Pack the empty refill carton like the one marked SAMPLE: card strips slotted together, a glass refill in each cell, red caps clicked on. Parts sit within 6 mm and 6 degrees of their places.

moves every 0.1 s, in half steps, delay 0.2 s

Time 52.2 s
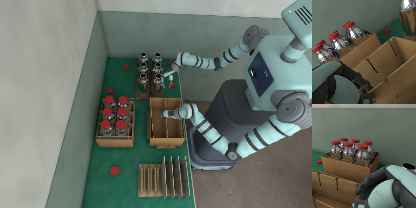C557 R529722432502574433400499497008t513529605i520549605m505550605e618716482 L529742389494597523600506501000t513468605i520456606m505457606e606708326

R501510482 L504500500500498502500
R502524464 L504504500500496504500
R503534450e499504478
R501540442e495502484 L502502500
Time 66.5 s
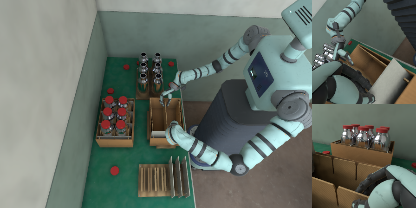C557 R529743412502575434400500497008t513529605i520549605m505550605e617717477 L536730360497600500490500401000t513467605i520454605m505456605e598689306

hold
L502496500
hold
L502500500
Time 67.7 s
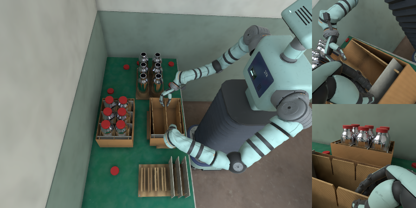C557 R529744412502575434400500497008t513529605i520549605m505550605e617717477 L536740360498600500491500400000t513467605i520454605m505456605e599693310

hold
Lt500497499i499500500m500501499
Lt500501500i500498500m500498500
Lm501498500
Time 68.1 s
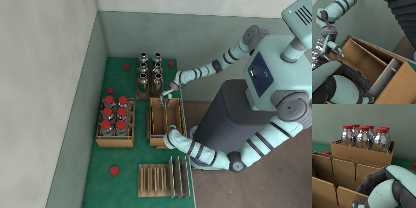C557 R529743412502575434400500497008t513529605i520549605m505550605e617717477 L536742360498600500491500400000t513467605i520454605m505456605e599694310

Lt501501500i500498500m501498500
Lt501501500m501498500
Lt500501500i500498500m500498500
Lt499502500
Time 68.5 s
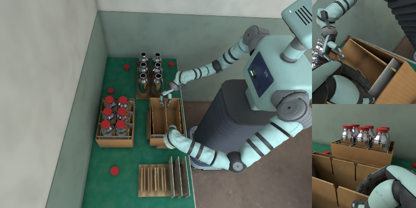C557 R529743412502575434400500497008t513529605i520549605m505550605e617717477 L536742360498600500491500400003t513468605i520451605m506454605e599694310

Li499498500m499498500
Lt499501499
Li499498500m499498500
Lm499498500
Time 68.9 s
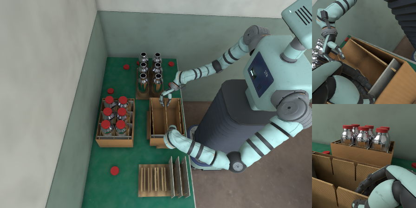C557 R529743412502575434400500497008t513529605i520549605m505550605e617717477 L536742360498600500491500400006t513469605i520449605m505451605e599694310

Lt500503500i500498500
Lt500504501m500498500
Lt500505501i500498500m500498500
R502494502t500497500i500503500m500503500 L502494500t500505500i501499500m501497500
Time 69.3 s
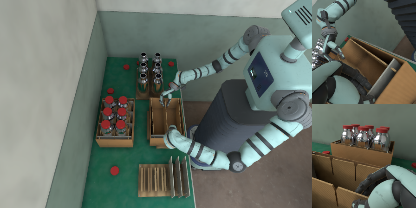C557 R529743412502575434400500497008t513529605i520549605m505550605e617717477 L536742360498600500491500400009t513470604i519448605m504449605e599694310

R502480506t500492500i500509500m500508500 L502472500t500506500m501498500
R501466510t500487500i500514500m500513500 L502450498
R501460512t500483500i500517500m500517500 L501450490500494500500t500503500
R501456516t500481500i500518500m500518500 L501458484502488500500t500500501
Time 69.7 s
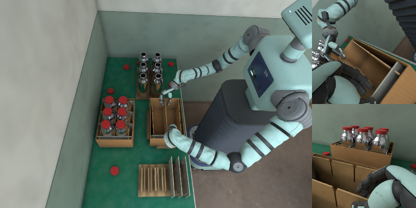C557 R529741413502575434400500497017t513525605i520554605m505554605e617717477 L536738360498600500491500400015t513475604i520446605m505447605e599693309

R501442526i500513500m500514500 L501472476502478500500t500499500
R500430538 L502486472500468500500
R500420544 L502494468500464498500
R499412550t500498500 L502496464500466500500
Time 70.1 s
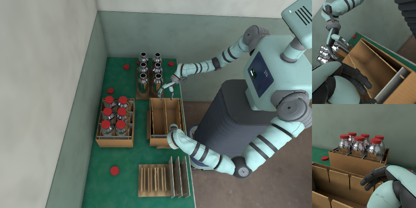C557 R528730418502575434400500497056t513505605i520574605m505574605e615715481 L536731355498600500504501400017t513476605i520446605m505446605e600690304

R501414556 L502496464500466500500
R501422560 L502498466500464500500
R499438558510500499500 L502498466500464500500
R499454554524500499500 L502496466500466500500
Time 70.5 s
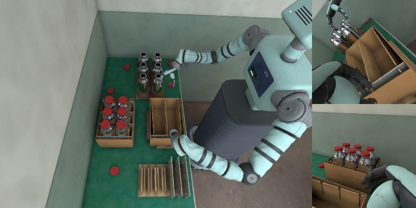C557 R528712429502575434400499497060t513503605i520575605m505576605e611710491 L536730347498600500531500405016t513475604i520446605m505446605e607690297

R499466554530500502500e474464537 L500496464500466500500e529506486
R501472558534500502500e478464535 L502498464500464500500
R501474560536500500500e480458537 L502498464500464500500
R501476562534500500500e482456535 L502496464500466500500
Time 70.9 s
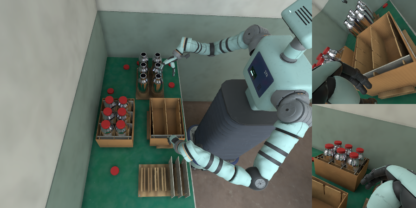C557 R528703442501586448400500497060t513503605i520575605m505576605e606702501 L535730339499600500556500417016t513475604i520446605m505446605e614691293

R501478562534500500500 L502496464500466500500
R501480562536500502500 L502498464500464500500
R499480560536500502500 L502496466500466500500
R499480560534500500500 L502496464500466500500
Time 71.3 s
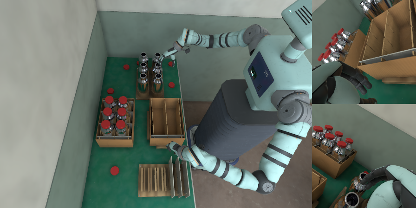C557 R527699457500596473400500497060t513503605i520575605m505576605e602693509 L536730331499600500576500435016t513475604i520446605m505446605e620691290

R501482550530500500500 L502498464500464500500
R502488538522500501500 L500496466500464502500
R501492522512500501500 L502498464500466500500
L502496464500466500500
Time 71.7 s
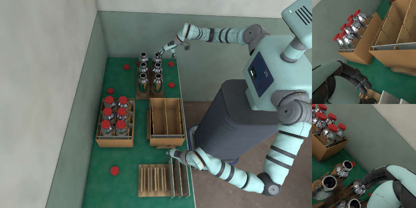C557 R527695470500600497400500497060t513503605i520575605m505576605e601685515 L535730323499600500591501459016t513475604i520446605m505446605e624690287

L502496464498464500500
L502498466498464500500
L502502470500466500500e505516510
L501508476500470500500
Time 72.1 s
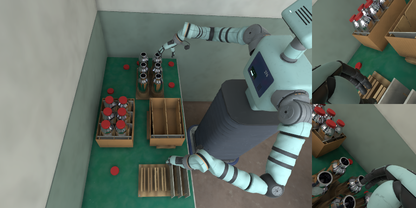C557 R527695471500600500400500497060t513503605i520575605m505576605e601683516 L535730315500600500599500485016t513475604i520446605m505446605e628691287

L501518484500482500500
L501524490498494500500
L502516494
hold
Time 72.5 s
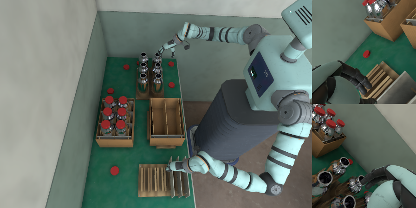C557 R527695471500600500400500497060t513503605i520575605m505576605e601683516 L535733310500600500600500503016t513475604i520446605m505446605e629694288

hold
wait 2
L502510500
L502524502502500502500
L502526502
